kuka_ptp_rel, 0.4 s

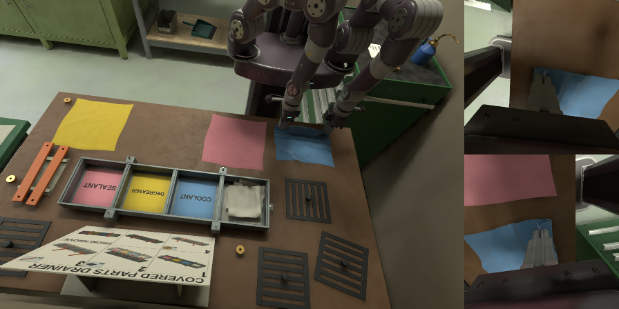R joints -52 30 37 116 2 -3 -40, 223 17 33, 0 0 -100, -100 0 0, 2. L joints 10 11 63 120 0 -14 -100, 220 217 33, 0 0 -100, 100 0 0, 2. Torso joints 799. Base. Camera 890 -208 812, -53 2 -85, -9 99 8

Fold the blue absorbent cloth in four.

R: PTP_REL {A1 -1.09, A2 1.10, A3 0.47, A4 -0.50, A5 0.97, A6 -0.89, A7 0.06}
R: GRIP(20.9)
L: PTP_REL {A1 0.04, A2 0.93, A3 1.41, A4 -0.63, A5 1.15, A6 -1.91, A7 -1.18}
L: GRIP(21.2)
